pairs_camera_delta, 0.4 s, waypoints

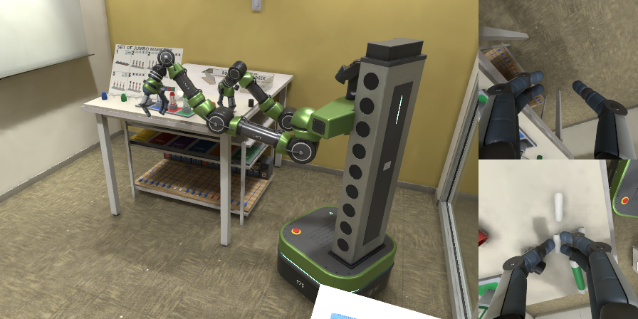R -66 -245 1941, -2 89 45, 77 30 -57, 7, tips 0 -13 145, 12 11 147, -12 9 147. L -370 -208 1670, -2 89 45, -80 26 -54, 44, tips 0 31 145, 12 -30 146, -12 -30 146. Base. Camera 1437, 2 -89 -45

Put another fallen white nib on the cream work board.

R: position x=+0 y=+1 z=+0 rotation rx=+0.1 ry=+0.0 rz=+0.0 grip=+5 thumb thumb_x=+0 thumb_y=-3 thumb_z=+0 index index_x=+0 index_y=+3 index_z=+0 middle middle_x=+0 middle_y=+3 middle_z=+0 | L: position x=+0 y=+0 z=+0 grip=-1 thumb thumb_x=+0 thumb_y=+0 thumb_z=+0 index index_x=+0 index_y=+1 index_z=+0 middle middle_x=+0 middle_y=+0 middle_z=+0 | base forward=+0 left=+0 turn_left=+0.0
